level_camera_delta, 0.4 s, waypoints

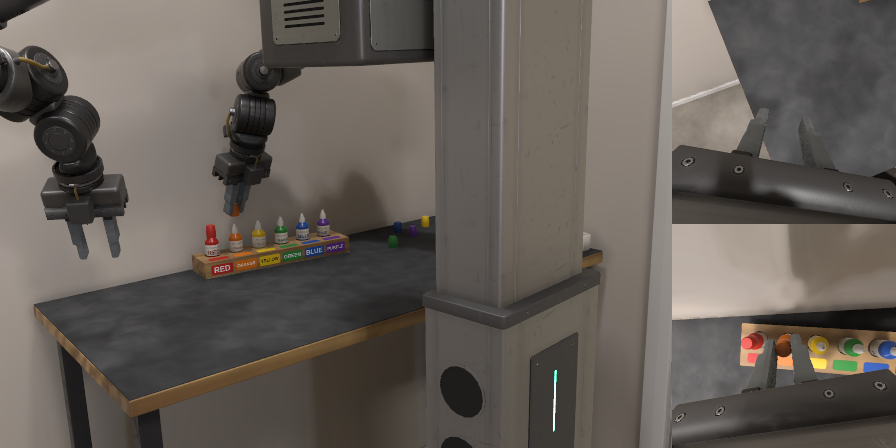R -221 296 1437, -29 91 29, 70 0 71, 18. L -378 278 1069, -2 93 37, 100 0 6, 38. Base. Camera 425, -1 23 97, 100 4 0

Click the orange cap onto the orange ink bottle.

R498512500500500500483 L500500500 B500500500
